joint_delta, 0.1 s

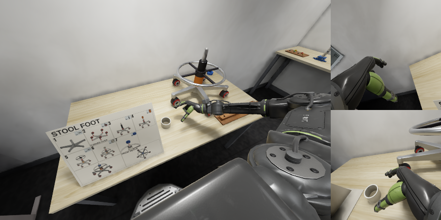R joints 63 79 -101 99 21 14 111, 462 -302 104, 14 77 -62, 99 -13 6, 95, tips 15 -8 124, 23 101 126, 6 103 125, -10 40 66, -22 39 60. L joints 97 76 -60 121 60 -84 52, 478 356 462, 41 9 -91, -89 -18 -42, 96, tips 15 8 124, 24 -102 125, 7 -102 125, -10 -40 66, -22 -39 60. Torso joints 364. Base. Head -25 48. Camera 92 -34 631, 61 -28 -74, -42 -91 0

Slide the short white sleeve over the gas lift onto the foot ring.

R536439461479460480556500t500500500i500501500m500500500r500500499l500500500 L500500500500500500500499t500500500i500500501m500500500r500500500l500500500 E500500
